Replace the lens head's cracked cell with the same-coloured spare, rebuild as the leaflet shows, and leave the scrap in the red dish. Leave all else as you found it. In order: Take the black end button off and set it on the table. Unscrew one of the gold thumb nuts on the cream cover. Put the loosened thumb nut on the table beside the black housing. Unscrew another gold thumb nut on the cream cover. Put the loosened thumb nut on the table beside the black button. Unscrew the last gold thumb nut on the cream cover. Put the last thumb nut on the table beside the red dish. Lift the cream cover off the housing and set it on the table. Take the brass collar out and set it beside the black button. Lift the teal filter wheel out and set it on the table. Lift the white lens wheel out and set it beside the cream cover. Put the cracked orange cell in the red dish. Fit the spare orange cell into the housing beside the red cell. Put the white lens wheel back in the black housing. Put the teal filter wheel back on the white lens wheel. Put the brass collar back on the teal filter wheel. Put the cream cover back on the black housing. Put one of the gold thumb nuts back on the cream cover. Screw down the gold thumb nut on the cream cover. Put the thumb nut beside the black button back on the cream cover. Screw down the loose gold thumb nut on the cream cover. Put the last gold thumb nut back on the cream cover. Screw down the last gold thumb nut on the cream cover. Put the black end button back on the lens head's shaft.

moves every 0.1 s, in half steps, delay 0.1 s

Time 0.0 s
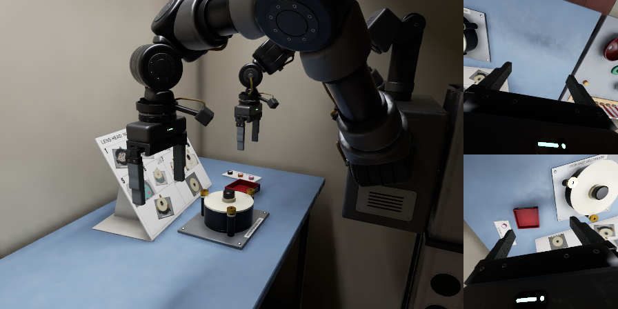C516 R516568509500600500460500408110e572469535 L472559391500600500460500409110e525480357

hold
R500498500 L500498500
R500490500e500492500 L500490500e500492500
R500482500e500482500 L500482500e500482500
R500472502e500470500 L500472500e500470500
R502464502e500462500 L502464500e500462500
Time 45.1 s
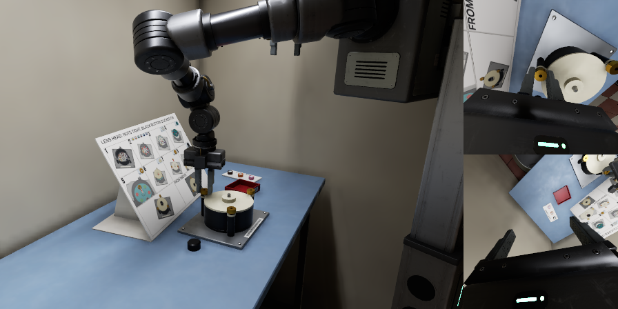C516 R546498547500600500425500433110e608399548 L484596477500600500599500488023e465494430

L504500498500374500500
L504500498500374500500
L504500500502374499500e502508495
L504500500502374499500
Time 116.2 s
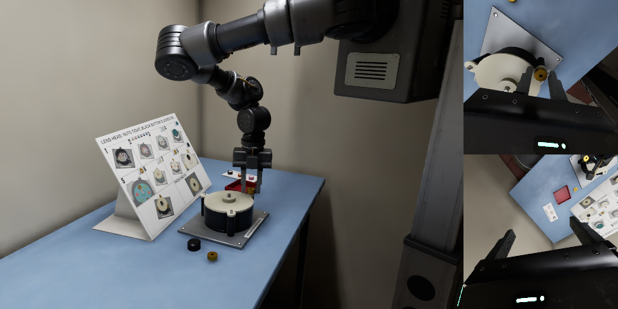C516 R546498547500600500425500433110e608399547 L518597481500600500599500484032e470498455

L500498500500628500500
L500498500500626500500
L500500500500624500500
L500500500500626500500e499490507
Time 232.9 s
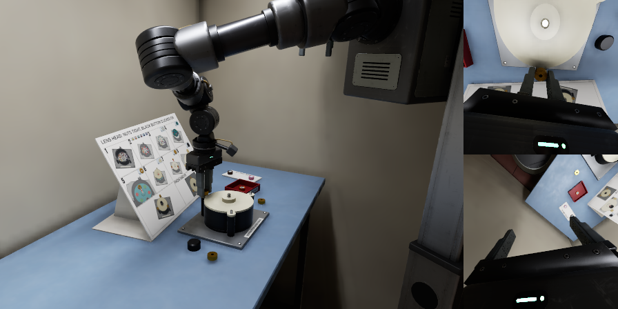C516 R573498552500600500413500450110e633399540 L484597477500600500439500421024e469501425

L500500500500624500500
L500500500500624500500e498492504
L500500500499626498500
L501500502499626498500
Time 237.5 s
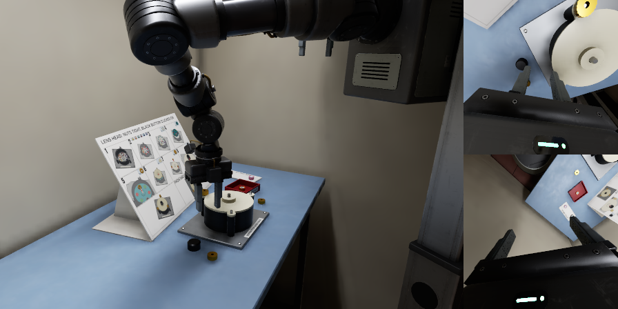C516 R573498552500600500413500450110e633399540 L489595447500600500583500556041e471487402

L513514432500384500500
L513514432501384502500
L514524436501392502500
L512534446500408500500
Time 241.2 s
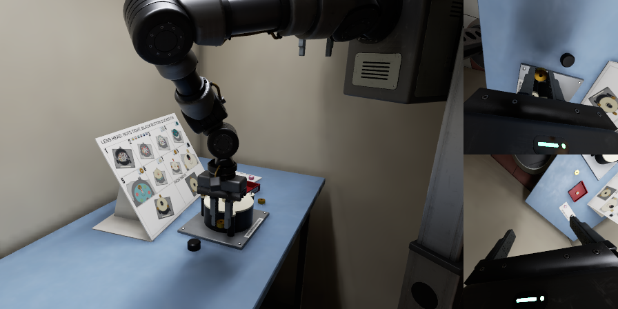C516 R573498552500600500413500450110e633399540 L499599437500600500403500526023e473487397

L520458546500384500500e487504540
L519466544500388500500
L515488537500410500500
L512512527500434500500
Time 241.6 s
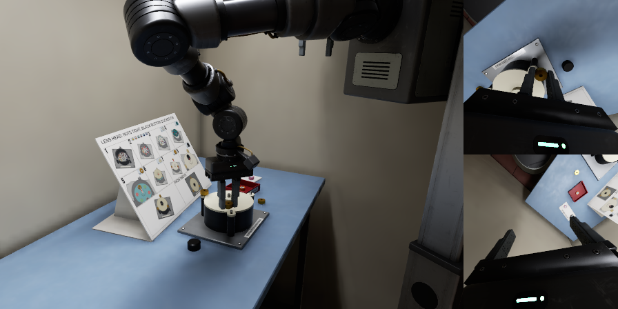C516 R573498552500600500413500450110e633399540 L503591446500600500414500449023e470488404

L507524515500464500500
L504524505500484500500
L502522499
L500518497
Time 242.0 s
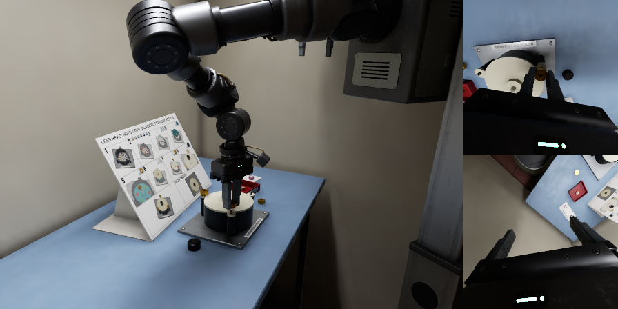C516 R572498552500600500413500450110e633399540 L504595449500600500434499425023e469492410

L500512500
hold
hold
hold
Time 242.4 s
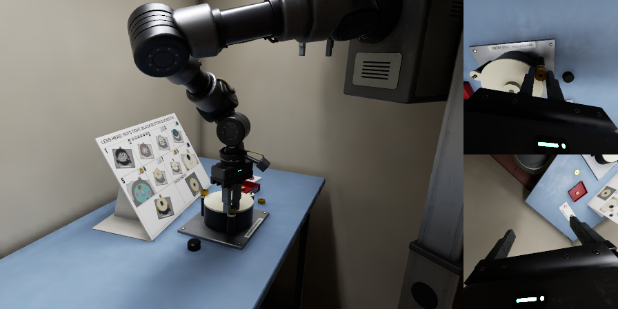C516 R573498552500600500413500450110e633399540 L504596449499600500434499425023e469493410

L501502502500550500500
L501502502500598500500
L501502502500624500500
L501502502499626498500e498500504
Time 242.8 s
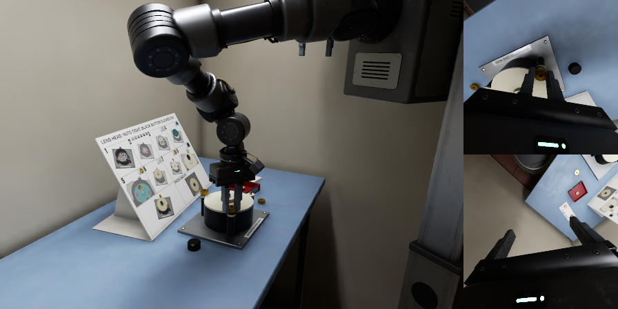C516 R573498552500600500413500450110e633399540 L504596449499600500409499459023e470493410

L501502502499628498500
L503502500500628500500
L503502500500628500500
L503502500500628500500e498498504
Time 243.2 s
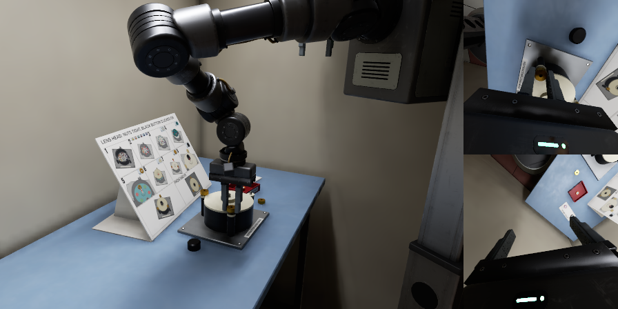C516 R573498552500600500413500450110e633399540 L504596449500600500410500543023e469493410

L503502500500628500500
L503502500499626498500
L502502499499628498500
L502502499500628500500
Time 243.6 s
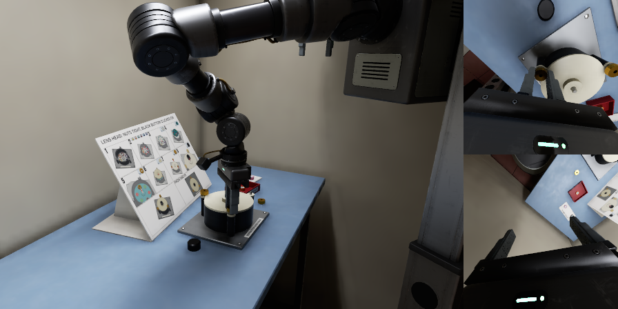C516 R573498552500600500413500450110e633399540 L504597449500600500486500599023e469493410

L502502499500628500500
L502502499500628500500e501498507
L502502499500628500500
L502502499500628500500
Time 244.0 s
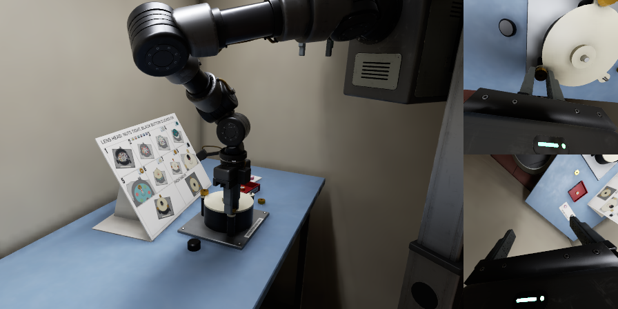C516 R573498552500600500413500450110e633399540 L504597449500600500559500581023e469493410

L500502500498626501500
L500502500498628501500
L500502500500628500500
L500502500500628500500e498496504
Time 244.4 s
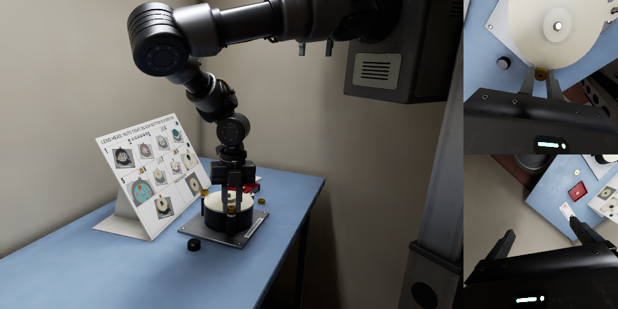C516 R573498552500600500413500450110e633399540 L504597449500600500600500506023e469493410

L500502500500628500500
L500502500500626500500
L500502500500626500500
L500502500500620500500
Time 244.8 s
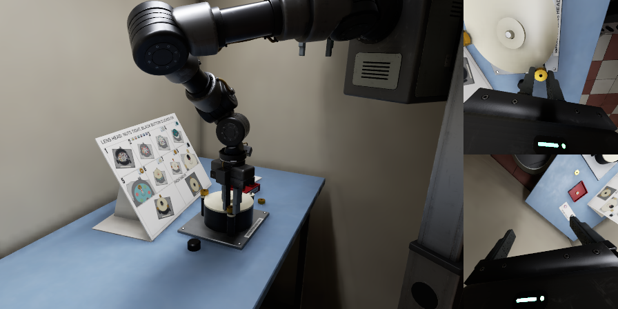C516 R573498552500600500413500450110e633399540 L504597449500600500569500428023e469492410

L500502500498580501500
L500502500498534501510
L500502500500508500509
hold
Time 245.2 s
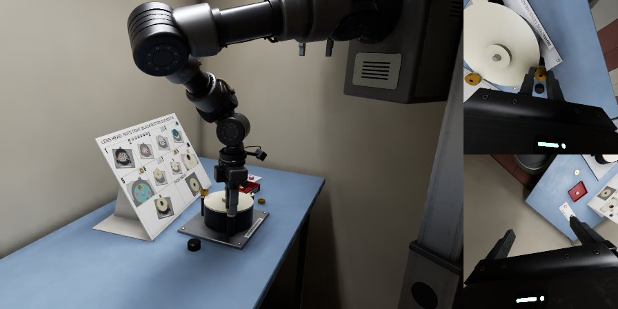C516 R573498552500600500413500450110e633399540 L504597449500600500529500404030e469493410

hold
L500498500500490500500
L501498502500450500500
L503498500500406500500
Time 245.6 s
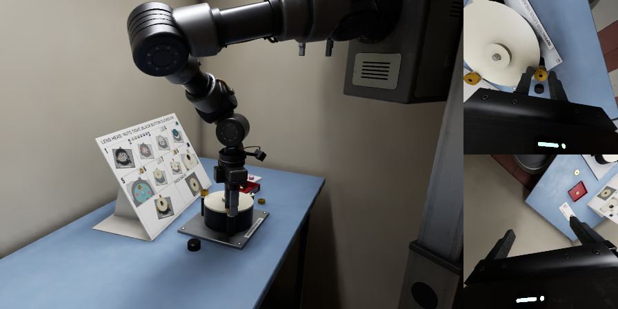C516 R573498552500600500413500450110e633399540 L504597449500600500534500406032e469493410

L503498500500378500500e498498504
L502498499500372500500
L500498500500372500500
L500500500500372500500
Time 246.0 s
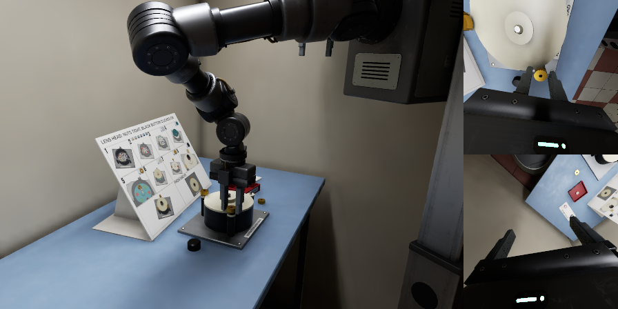C516 R573498552500600500413500450110e633399540 L504597449500600500592500461032e469492410

L500500500500372500500
L500500500500370500500
L502500499500372500500e500498503
L500500500500372500500
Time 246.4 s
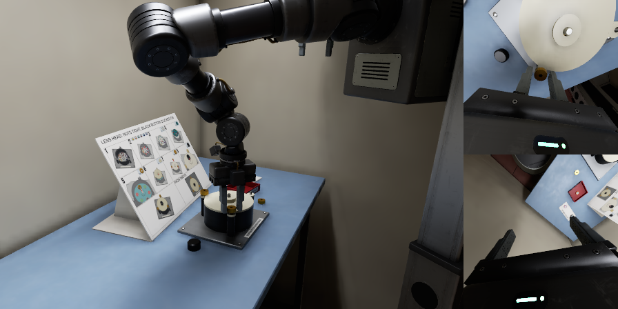C516 R573498552500600500413500450110e633399540 L504597449500600500583500556032e469493410

L500500500500372500500
L500500500500370500500
L500500500498370501500
L501500502500372500500e498498507
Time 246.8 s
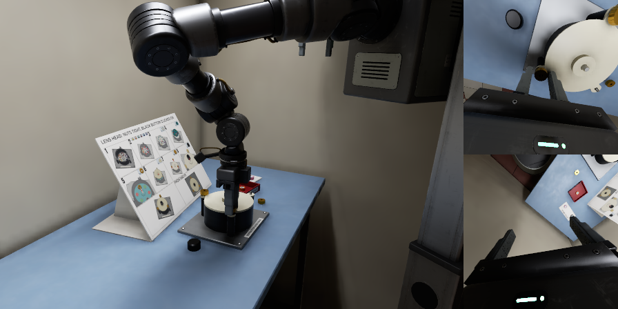C516 R573498552500600500413500450110e633399540 L504597449500600500519500598032e469493409

L501500502500372500500
L500498500500374500500
L500498500500372500500
L500500500500372500500
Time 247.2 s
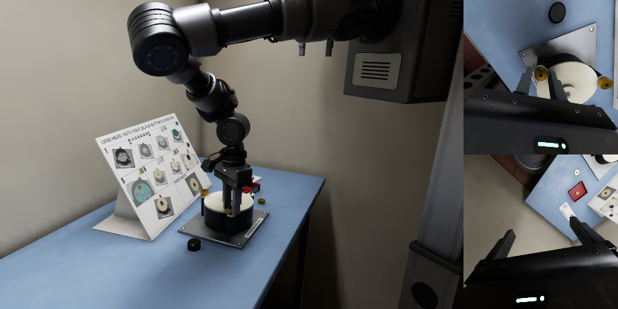C516 R573498552500600500413500450110e633399540 L504597449500600500436500577032e469493410

L502500499500372500500
L500500500500372500500
L500500500500372500500e500498506
L500500500500374500500
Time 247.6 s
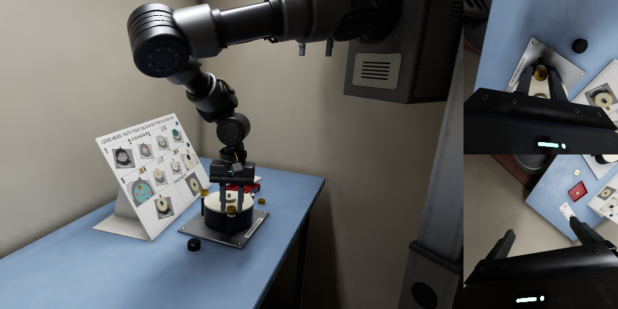C516 R573498552500600500413500450110e633399540 L504597449500600500401500488032e469493410

L501500502500370500500
L502500499500380500468
L502500499500420500500
hold
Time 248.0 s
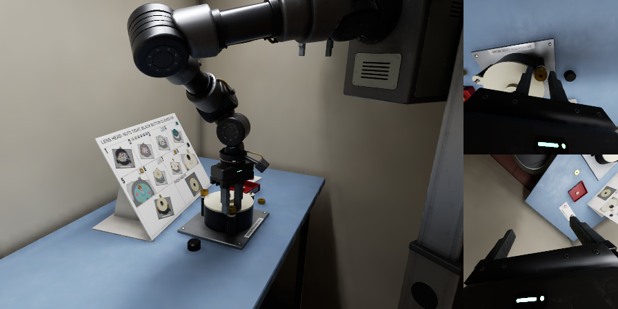C516 R573498552500600500413500450110e633399540 L504597449500600500434500424030e469493410

hold
L500498500500500500500
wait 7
L500498500500548500500
L500498500500598500500
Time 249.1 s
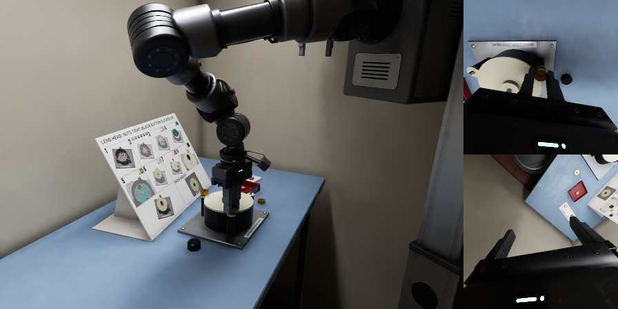C516 R573498552500600500413500450110e633399540 L504597449500600500439500420023e469493410

L500498500500624500500e497494500
L500498500500626500500
L500498500500626500500
L500498500500626500500
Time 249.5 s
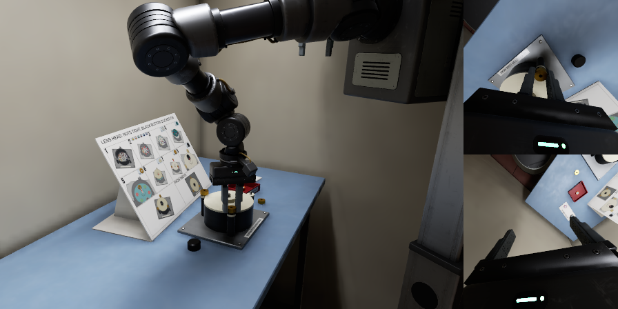C516 R573498552500600500413500450110e633399540 L504597449500600500401500483023e469493410

L500498500500626500500
L500498500500626500500
L500498500500626500500e498494504
L502498499500626500500
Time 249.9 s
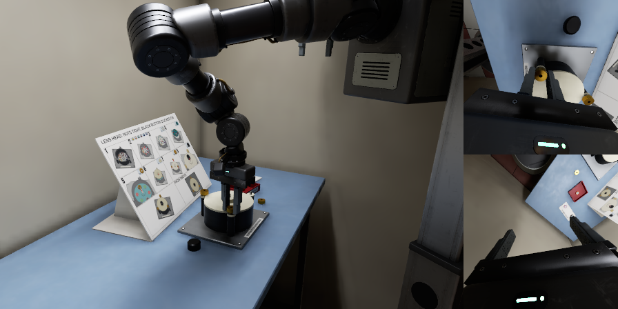C516 R572498552500600500413500450110e633399540 L504597449500600500431500573023e469493409

L502498499498628501500
L502498499498626501500
L502498499500626500500
L502498499500626500500
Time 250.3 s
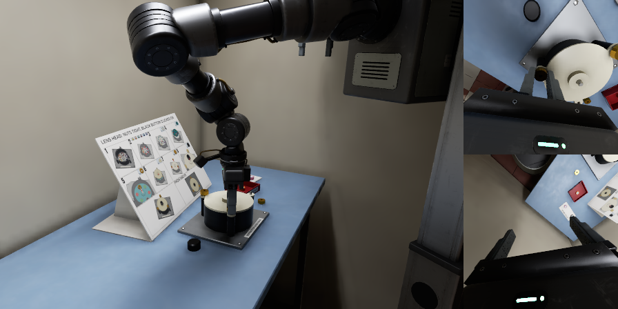C516 R572498552500600500413500450110e633399540 L504597449500600500501500600023e469493410

L502498499500626500500
L502498499497626500500e495496507
L502498499498626501500
L502498499500628500500
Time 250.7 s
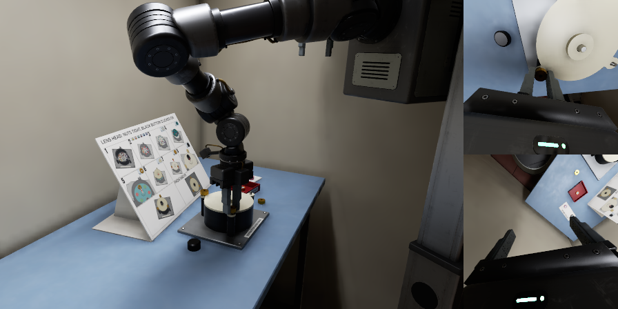C516 R572498552500600500413500450110e633399540 L504597449500600500577500564023e469493410

L502498499500624500500
L502498499500626500500
L502498499498628501500
L502498499498628501500e495496504
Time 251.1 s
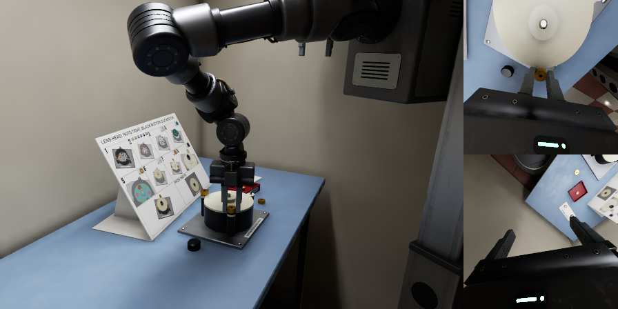C516 R572498552500600500413500450110e633399540 L504597449500600500598500481023e469493410

L500498497500626500500
L500498497500618500500
L499498498500578500500
L499498498498534501510
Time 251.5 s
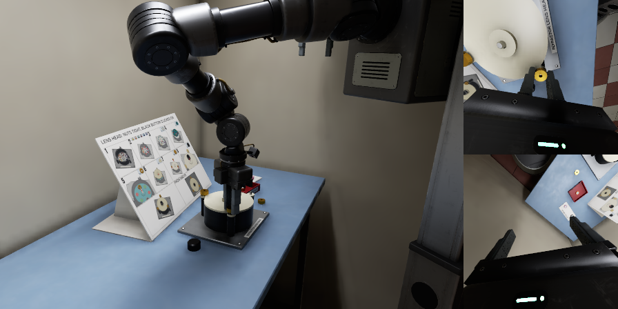C516 R573498552500600500413500450110e633399540 L504597449500600500550500413023e469492410

L500498500498506501509
hold
hold
L500498500500492500500
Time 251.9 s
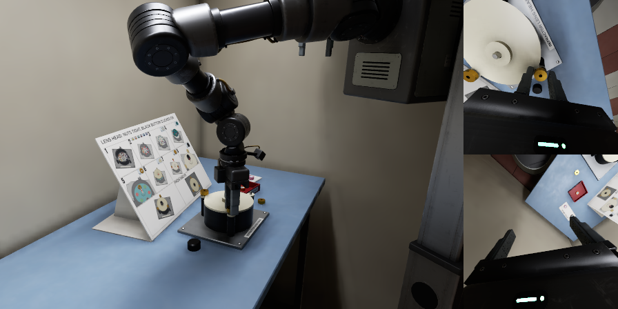C516 R573498552500600500413500450110e633399540 L504597449500600500536500407033e469493410

L500498500500452500500
L500500500500406500500
L500500500500380500500
L502500499500374500500e498498501
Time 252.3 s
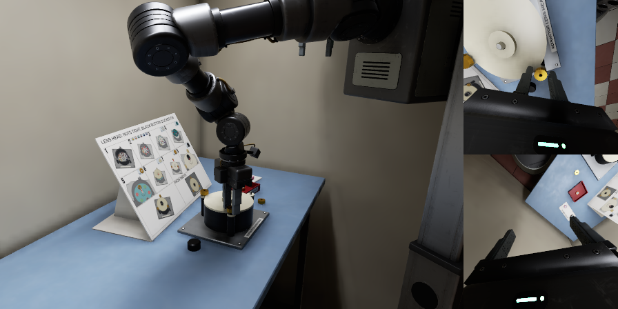C516 R573498552500600500413500450110e633399540 L504596449500600500563500423032e469493410

L502500499501374502500
L500500500501374502500
L500500500500374500500
L500500500500374500500
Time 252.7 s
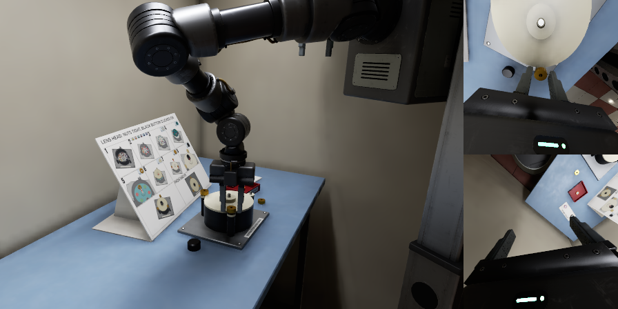C516 R573498552500600500413500450110e633399540 L504597449500600500600500500032e469493410

L502500499500374500500e500498503
L500500500500376500500
L500498503500374500500
L501500502500374500500
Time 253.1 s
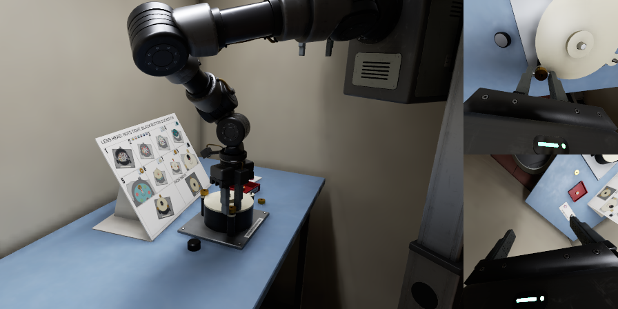C516 R573498552500600500413500450110e633399540 L504597449500600500565500576032e469492410

L502500499500374500500
L500500500500372500500
L500498500500372500500e498496504
L500500500500374500500
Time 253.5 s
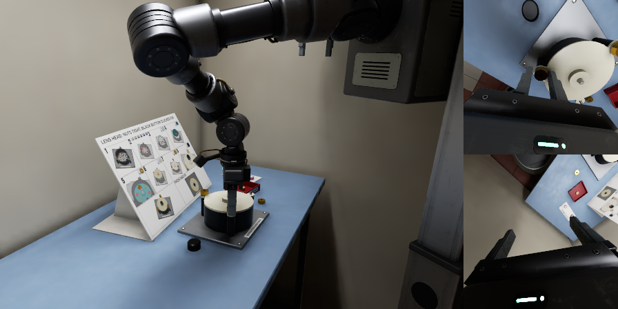C516 R573498552500600500413500450110e633399540 L504597449500600500472500596032e469493410

L500500500500376500500
L500500500500374500500
L500498500500374500500
L502498499500374500500
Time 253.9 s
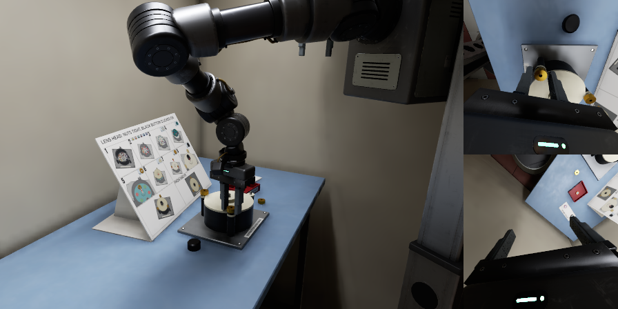C516 R573498552500600500413500450110e633399540 L504597449500600500413500550032e469493409

L500500500500374500500
L500500500500372500500e500498506
L501500502500374500500
L501500502500384500468
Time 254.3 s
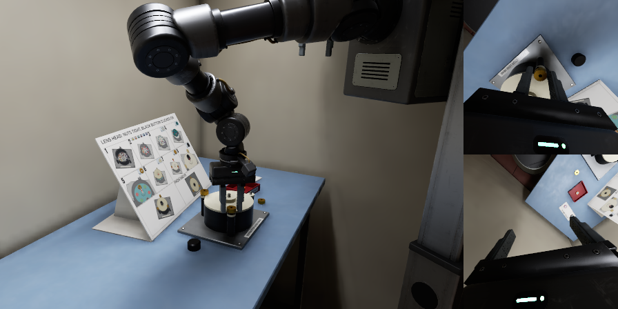C516 R573498552500600500413500450110e633399540 L504597449500600500407500464032e470493409

L502500499500424500500
L500500500500468500500
hold
hold
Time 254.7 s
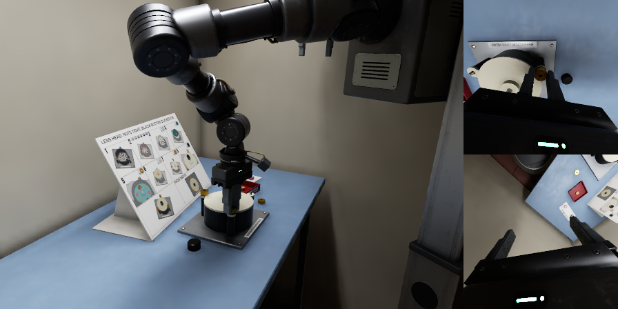C516 R573498552500600500413500450110e633399540 L504597449500600500439500421024e469493410

L500498500500500500500
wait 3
L500498500500548500500
L500498500500598500500
L500500500500624500500
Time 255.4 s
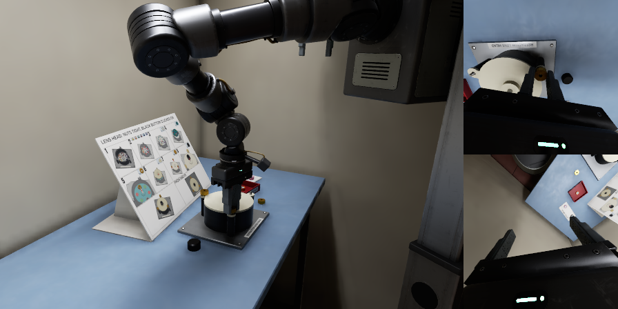C516 R573498552500600500413500450110e633399540 L504597449500600500425500434023e470493409

L500500500500626500500e500496506
L500500500500626500500
L500500500500628500500
L500500500500628500500
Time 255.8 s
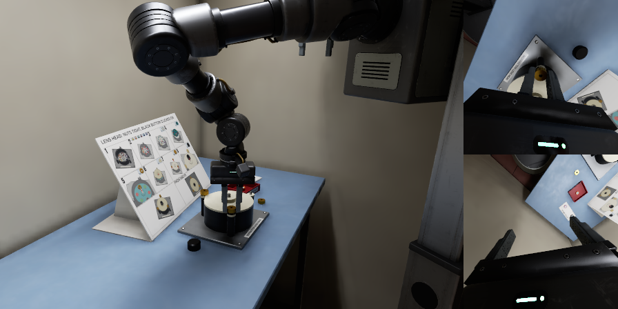C516 R573498552500600500413500450110e633399540 L504597449500600500400500504023e469493410

L500500500500626500500
L502500499498624501500
L502500499498626501500
L502500499500626500500e498494507
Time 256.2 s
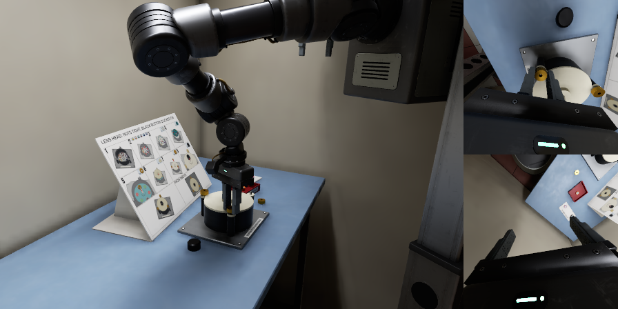C516 R573498552500600500413500450110e633399540 L504597449500600500440500580023e470493409

L502500499500626500500
L502500499500628500500
L502500499500626500500
L502500499500624500500
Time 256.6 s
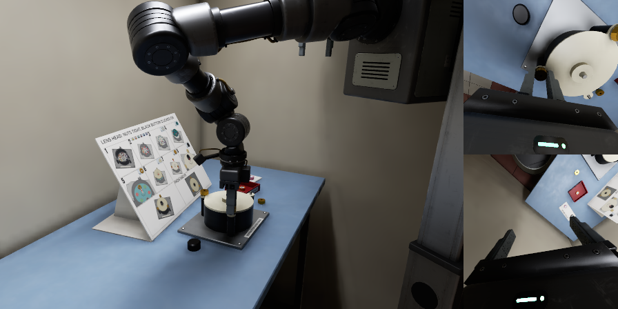C516 R573498552500600500413500450110e633399540 L504597449500600500523500597023e469492410

L502500499498626501500
L502500499498626501500
L502500499498626501500
L502500499500626500500
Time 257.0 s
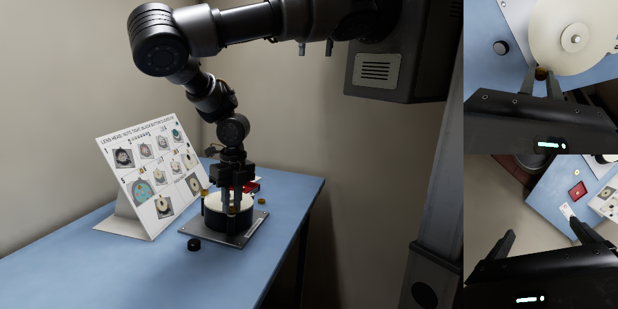C516 R572498552500600500413500450110e633399540 L504597449500600500594500535023e469493410

L502500499500628500500e498494504
L502498499498628501500
L502498499498628501500
L502498499500626500500
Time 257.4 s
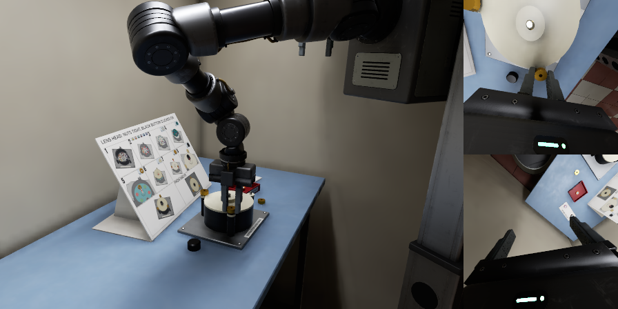C516 R573498552500600500413500450110e633399540 L504597449500600500592500460023e469492410

L502498499500618500500
L500498500500578500500
L500498500500534500510
L500498500500506500509
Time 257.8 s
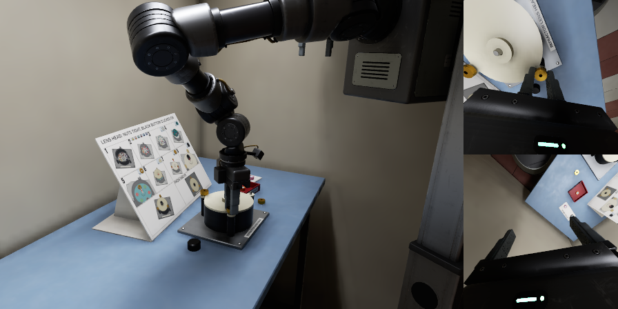C516 R572498552500600500413500450110e633399540 L504597449500600500537500407023e469493410

hold
L500500500
L500500500500492500500
L500500500500452500500
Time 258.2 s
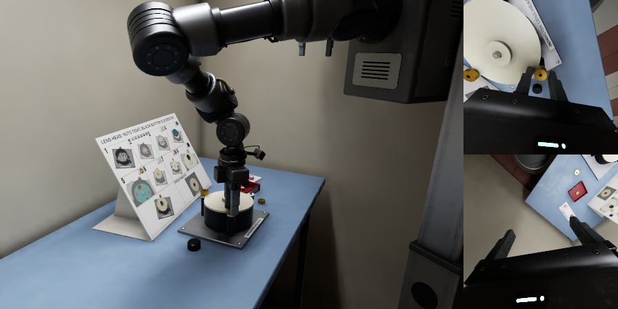C516 R573498552500600500413500450110e633399540 L504597449500600500536500407032e469492410

L500500500500406500500
L502500499500380500500e498496507
L500500500500374500500
L501498502500374500500
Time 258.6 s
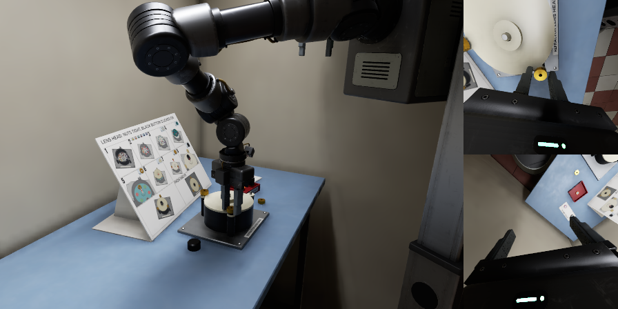C516 R573498552500600500413500450110e633399540 L504597449500600500579500438032e469492410

L500500500500374500500
L500500500500374500500
L500500500500374500500
L500498500500374500500
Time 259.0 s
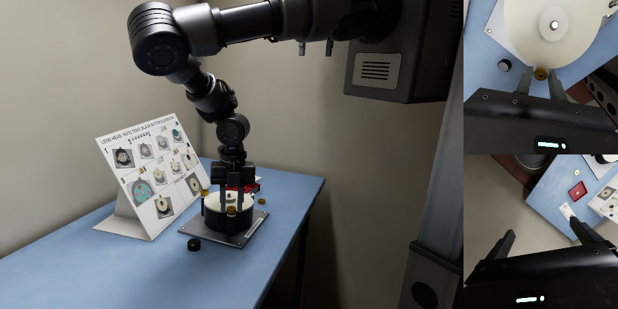C516 R573498552500600500413500450110e633399540 L504597449500600500598500521032e469492410

L500500500500374500500
L502500499500374500500
L500500500500374500500e499496508
L500500500500374500500
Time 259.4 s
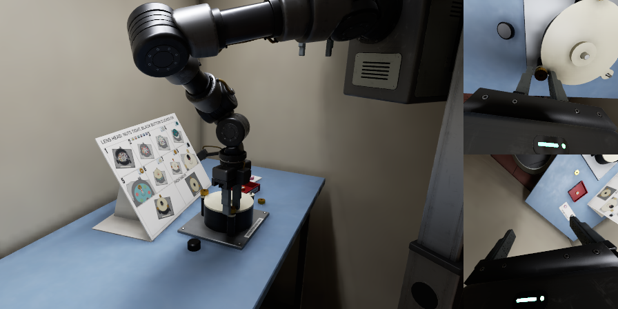C516 R573498552500600500413500450110e633399540 L504597449500600500547500588032e470493409

L501500502500374500500
L502500499500374500500
L500498500500374500500
L500498500500374500500
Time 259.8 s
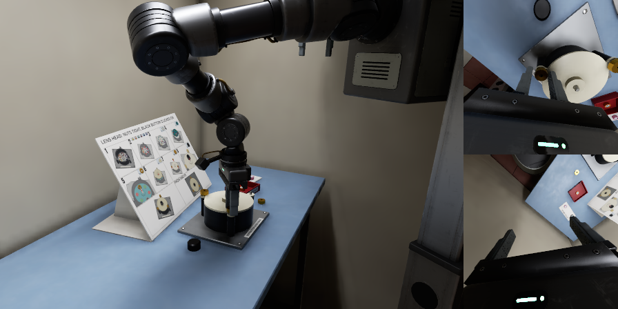C516 R573498552500600500413500450110e633399540 L504597449500600500462500593032e469493410

L502500499500374500500
L500500500500374500500
L501500502500374500500e497498503
L500500500500374500500
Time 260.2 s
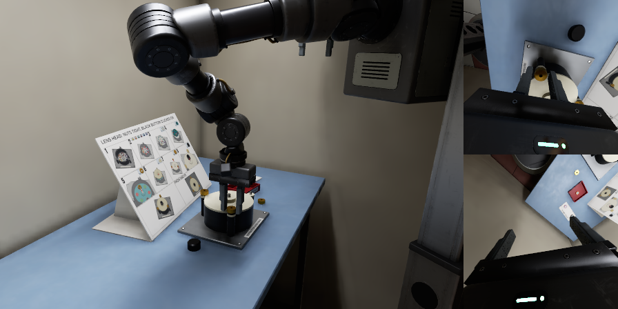C516 R573498552500600500413500450110e633399540 L504597449500600500402500519032e470493409

L500500500500374500500
L500500500500374500500
L501500502500382500468
L502500499500422500500
